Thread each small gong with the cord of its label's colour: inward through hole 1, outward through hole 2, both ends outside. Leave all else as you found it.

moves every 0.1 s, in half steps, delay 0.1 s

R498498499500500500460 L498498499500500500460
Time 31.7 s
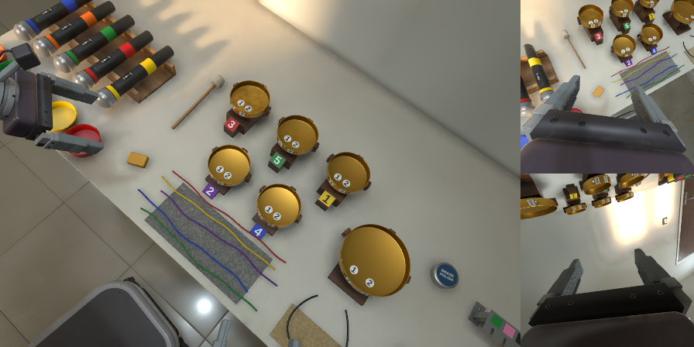C565 R511628245525507597404491525094e502555188 L438628331565573520525504403094e387523295

R500508506493496498460 L497506505499500498460
R504524520483490492460 L498518513499498498460
R508542535468484484460 L499534525501496496476
R512558547454478478460 L501550539500494494500
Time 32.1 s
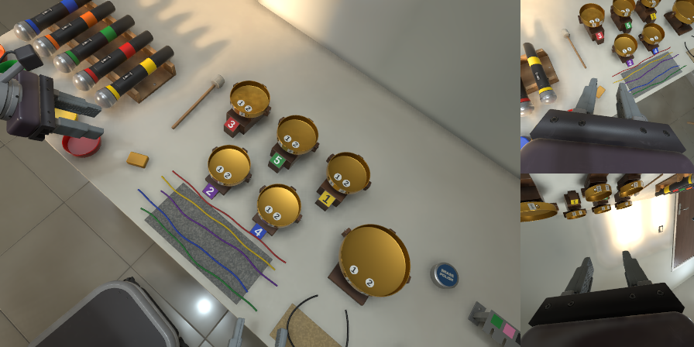C565 R513633249518518597402499519025e502554193 L438633334566572521527504404030e388527299

R517562551449474475488 L500564550500492492500
R521562550447474474500 L500576558501490489500
R524556547446476472500 L498576557501490489500
R526550547445476470500 L498568551500492492500
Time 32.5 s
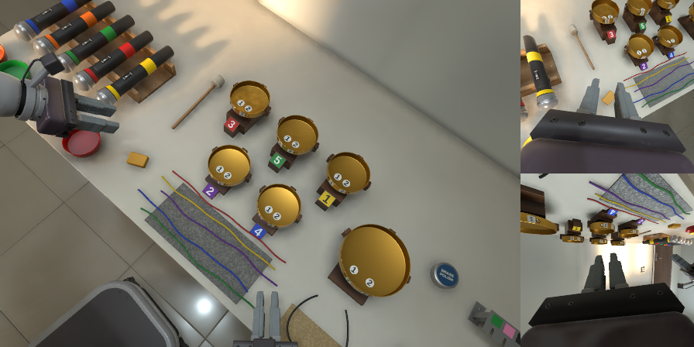C565 R517646259508548588402519498013e501551203 L439646344569568524532501405030e390539309

R524546545447478468500 L497550538500492494500
R523542543447478468500 L498536528503494495500
R519536544447478470500 L498520515
R513532544447480470500
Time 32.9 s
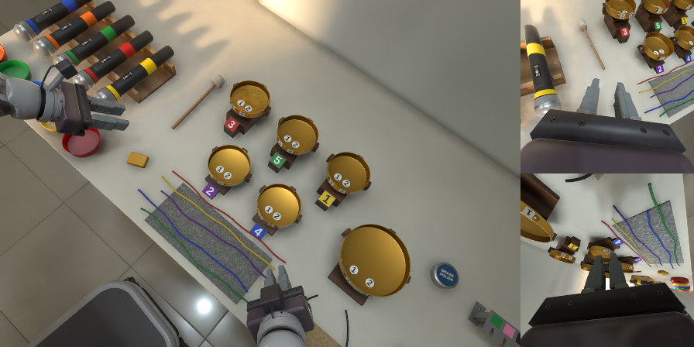C565 R522656270508576564411535470013e496547219 L439657352571565527535500406030e390553317

R504530543447480470500 L498500501500498500500
R495526539447480470500 L498498499
R488520531453484474500
R485514521465490481500
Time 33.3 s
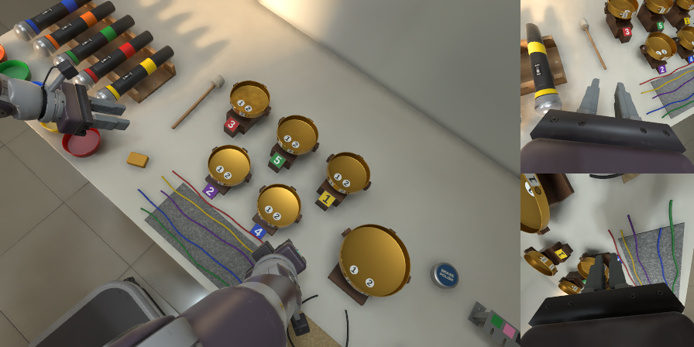C565 R523663279519592533426536443013e489547236 L438657353571565528536500407030e390554318

R486510515473492485500
R484510509475492486500
R475510507469490486500
R461512509457488481500
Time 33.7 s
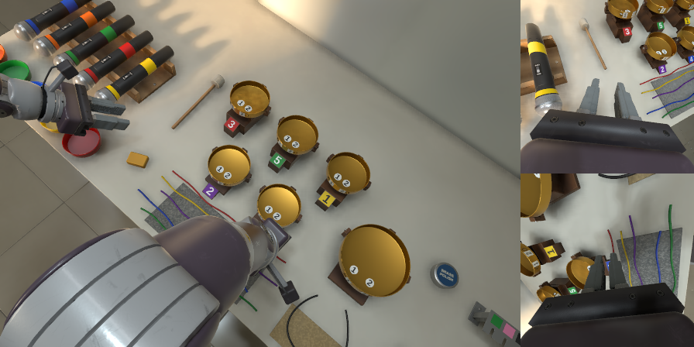C565 R519666283530595511436529429013e482549250 L438657353571565528536500407030e390554317

R445510510450486477500
R435504505447484476500
R435500498450484477500
R444496495459488481500
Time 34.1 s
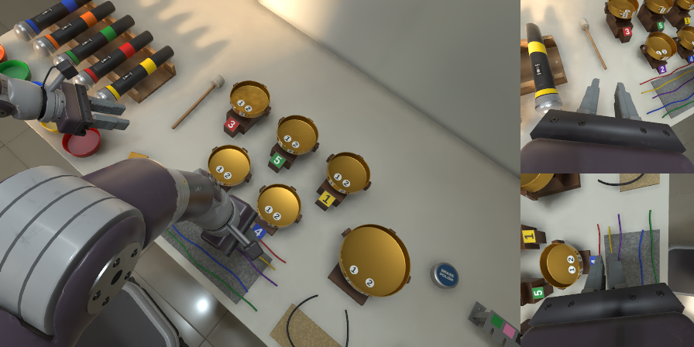C565 R507667284545587480448508415013e466556263 L438657353571565528536500407030e390554317

R461494495473494487500
R482496495488498493500
hold
hold
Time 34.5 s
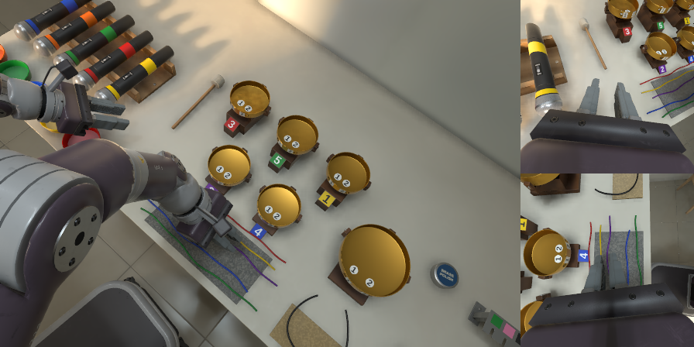C565 R501666284551581471451500413013e460560266 L438657353571565528536500407030e390554317

R501498498500500500500
hold
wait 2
R501498496 L501496496
hold
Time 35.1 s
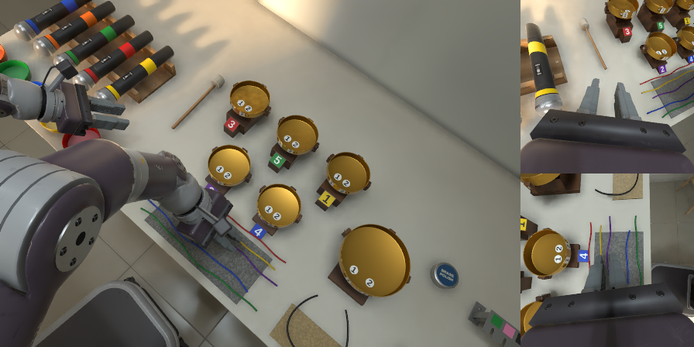C565 R501666284551581471451500413013e460560266 L438657353571565528536500407030e390554318

hold
hold
R507506494
R515516487
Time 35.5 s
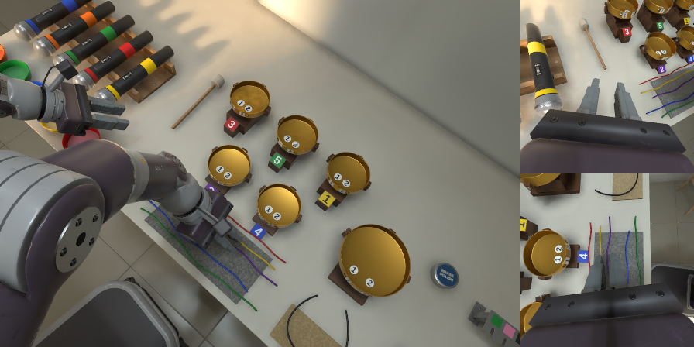C565 R502666283551581471451500413013e460560266 L438657352571565528536500407030e390554317

R524530483
R529540479
R531544476
R527540478
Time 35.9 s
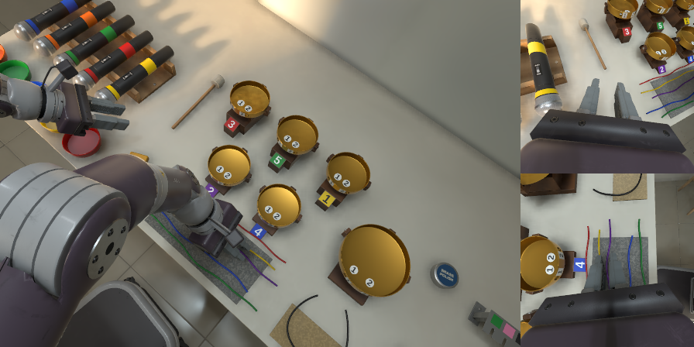C565 R507674280551581471450500413013e464565266 L438657352571565528536500407030e390554317

R520532484
R512522490
R505514494500502500500
R501508498
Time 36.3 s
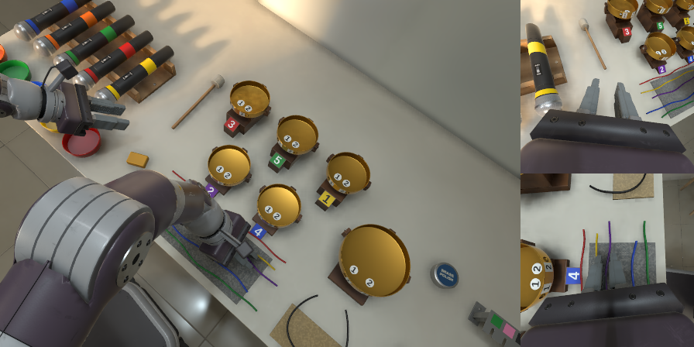C565 R511680277551581470450499413013e468572265 L438657352571565528536500407030e390554317

R501506498
L501498498
hold
hold
R501506498502500499487
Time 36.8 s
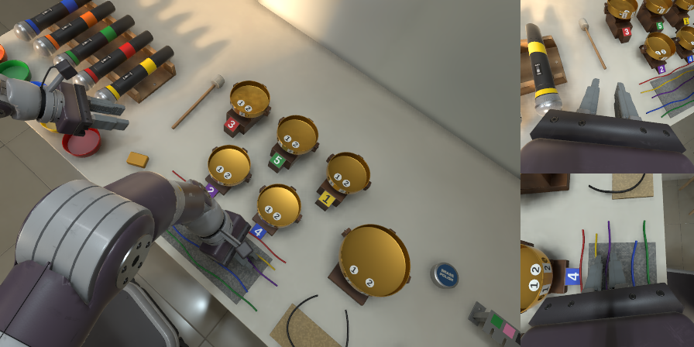C565 R511680277551581470450500414013e468572265 L438657352571564528536500407030e390554317

hold
R501506498501498502500
hold
hold
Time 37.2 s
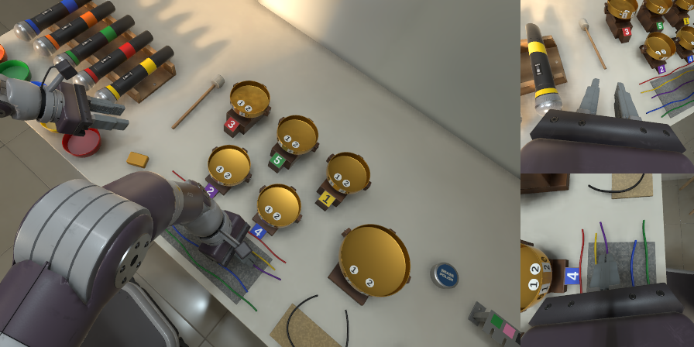C565 R511680277551581470450500413001e468572265 L438657352571564528536500407030e390554317

hold
R499498502502498499500
R492488509501496498500
R478470517503490497500
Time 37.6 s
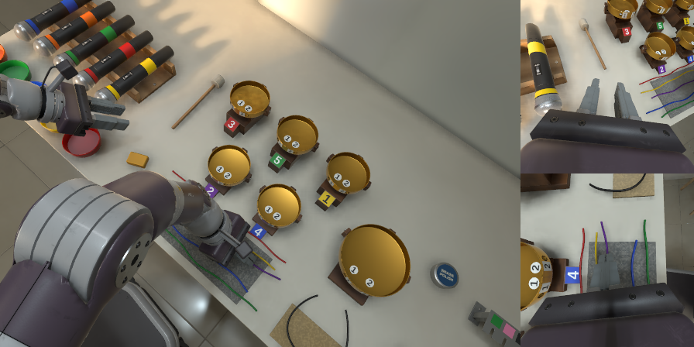C565 R510680278551581471451500413001e468572265 L439657352571565528536500407030e390554317

R464458525505486496500
R449462538507480494500
R439472547508474491500
R428480554507468490500
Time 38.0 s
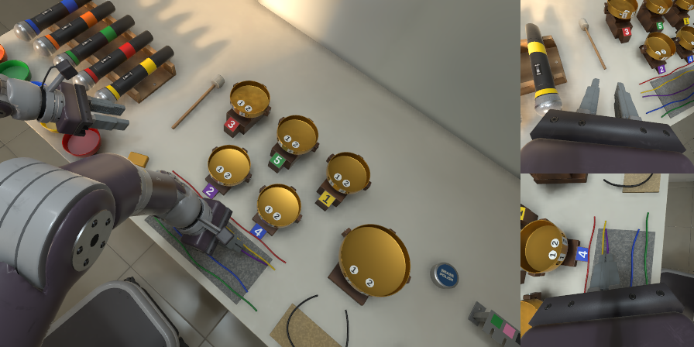C565 R502673285558580482463505407001e461565267 L438657352571564528536500407030e390553317

R423486556507466490500
R419488559509466487500
R419490559508464485500
R419488559508464485500
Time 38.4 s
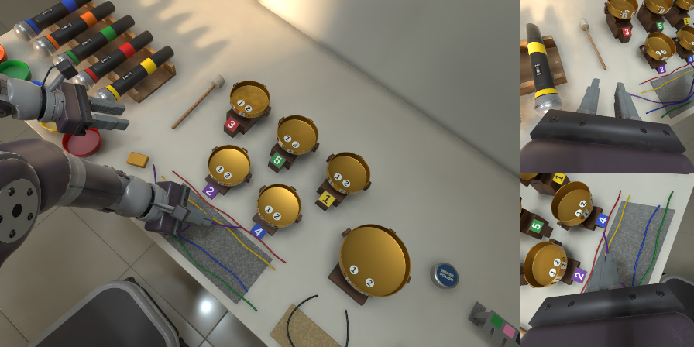C565 R483670300568573505492514401001e441563270 L438657352571565528536500407030e390553317

R419486559508466483500
R421488559508468483500
R425490557506468484500
R450492548504476486500
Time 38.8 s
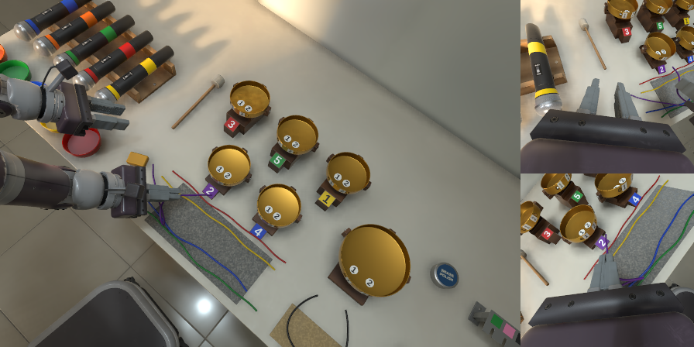C565 R465667313573563525519517403001e426567271 L438657352571565528536500407030e390553317

R477496534504484491500
R499500519503490495500
R511502509
hold
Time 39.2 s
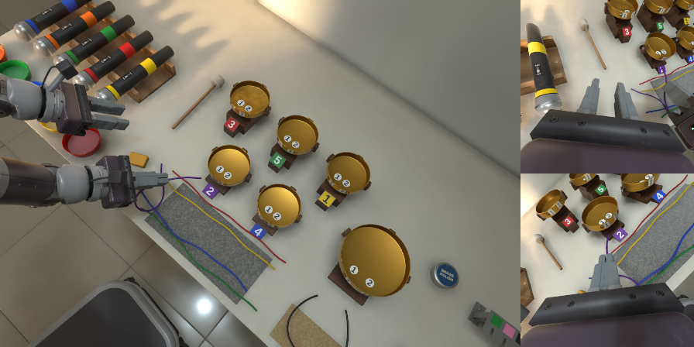C565 R464667319574559532527518405001e425570271 L438657352571565528536500407030e391553317

hold
hold
hold
R501498498501496498500
R501498498502488493500
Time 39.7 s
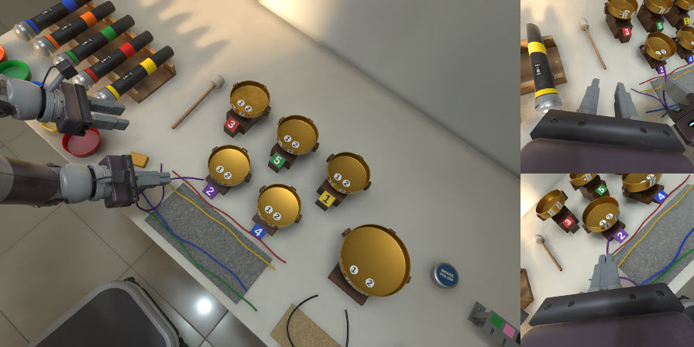C565 R464667319574559532527518405001e425570271 L438657352571564528536500407030e390553317

R502500499503478489500
R502500499502472485500
R501500502502476487500
R500500500502484491500
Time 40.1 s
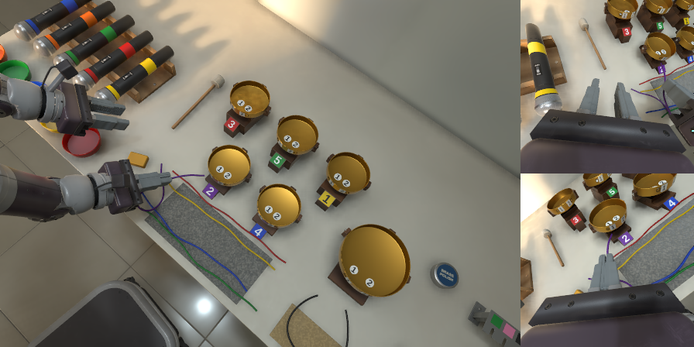C565 R464668319572552545544516412001e425572271 L438657352571565528536500407030e390553317

hold
R501498496
hold
hold
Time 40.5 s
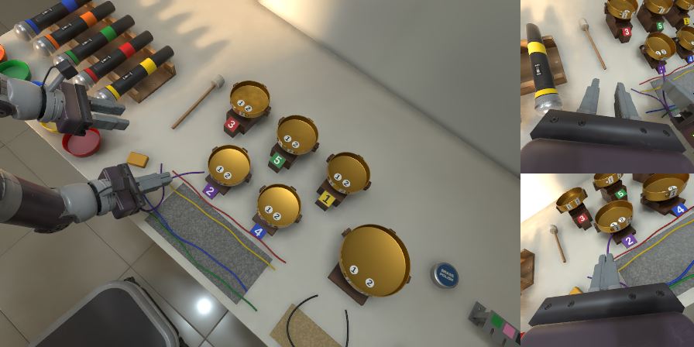C565 R464668320571550549549515414001e425573271 L438657352571565528536500407030e390554317

hold
R501496498
R502492499
R502490499
R501492498
hold
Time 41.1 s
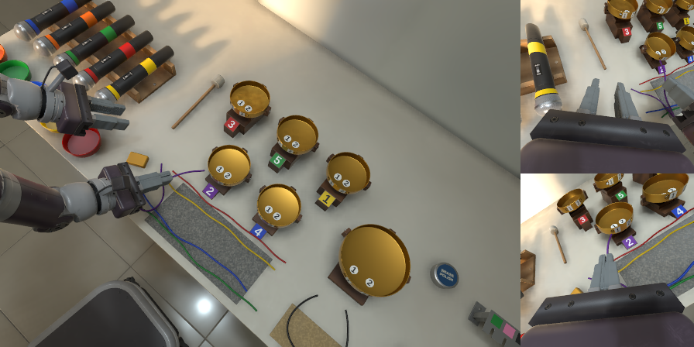C565 R465667320571551549549515414001e426572271 L438657352571565528536500407030e390554317

hold
R501496498
R504494499
R506494498
R510496499
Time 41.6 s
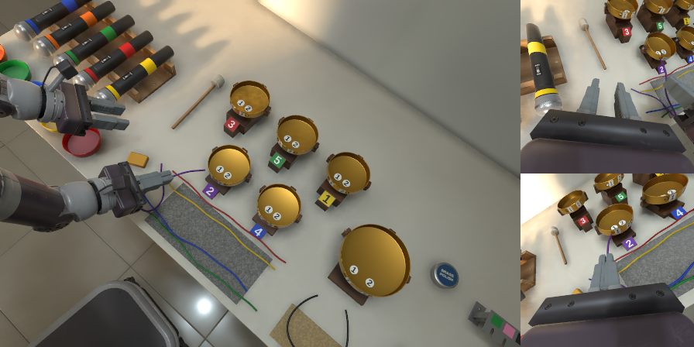C565 R465666320571550549549515414001e426571271 L438657352571565528536500407030e390554317

R512500499
R513502500
R515504502
R518506503
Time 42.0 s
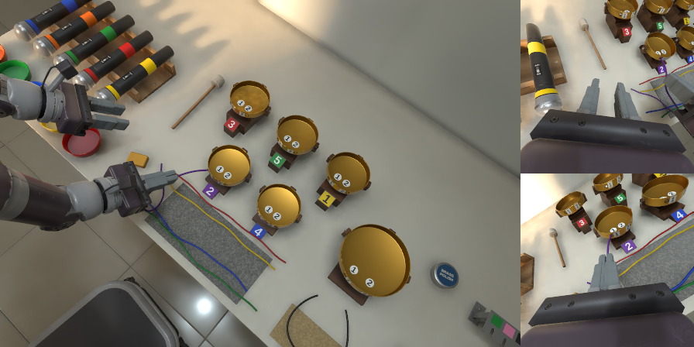C565 R468667320571551549548515414001e428571271 L438657352571565528536500407030e390554317

R522508504
R524506503
R520504503
R513502500
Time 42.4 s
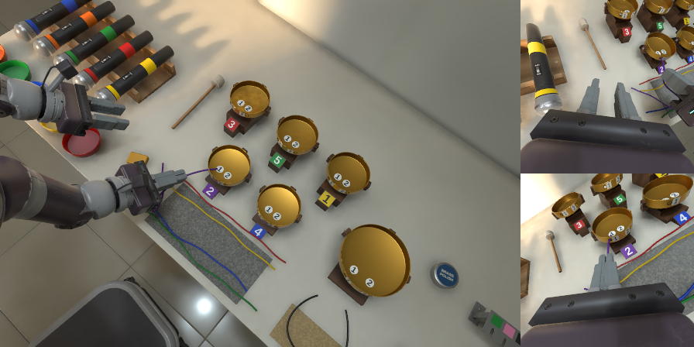C565 R472668322571550549548515414001e431573271 L438657352571565528536500407030e390553317

R506500500
hold
hold
hold
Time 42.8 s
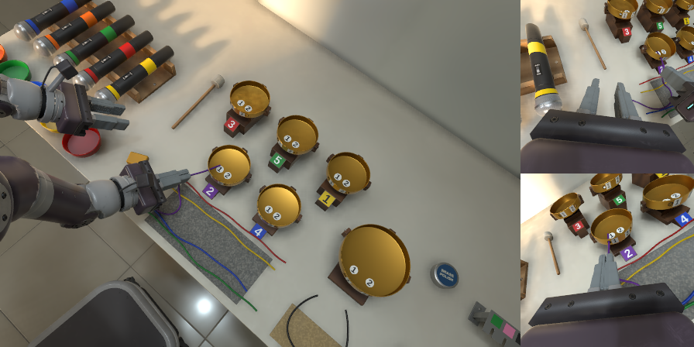C565 R474669322571551549548515414001e433574272 L438657352571565528536500407030e390553317

R506500498
R513502500
R520502503
R524502505
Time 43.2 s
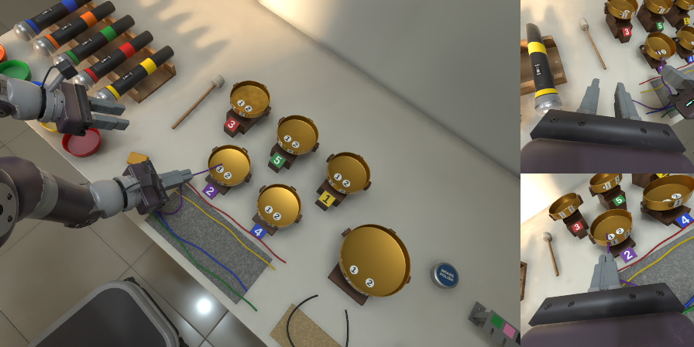C565 R476669323571551549549515414001e434574272 L438657352571565528536500407030e390553317

R527502507
R527500507
R523498508
R521498506
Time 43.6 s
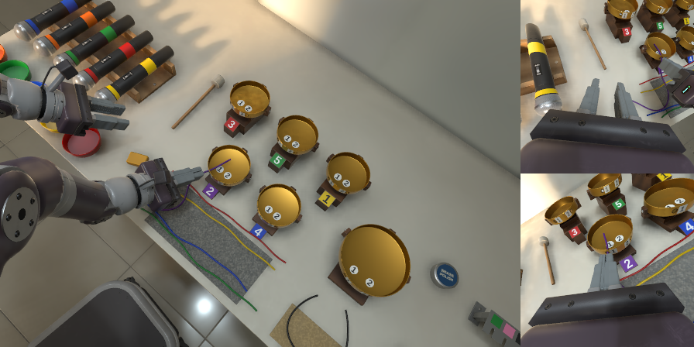C565 R482670325571551549548515414001e439576272 L438657352571565528536500407030e390553317

R516498504
R509496502
R504496499
R501498498502500499512
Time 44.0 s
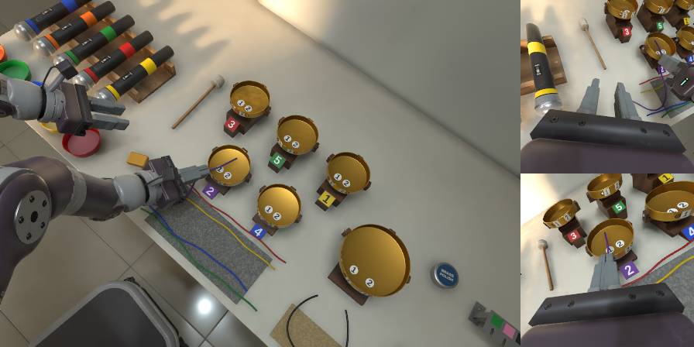C565 R484670326571551549549515414001e441576272 L438657352571565528536500407030e390553317

hold
hold
hold
R501496498
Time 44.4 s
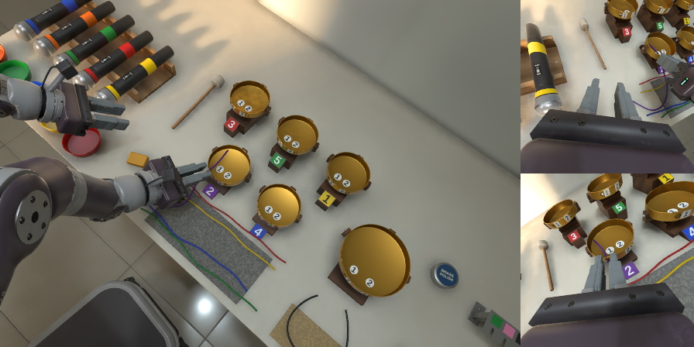C565 R484670326571550549549515414013e441577272 L438657352571565528536500407030e390553317

R499490496
R496482495
R497474497497500505500
R501472496495500510500
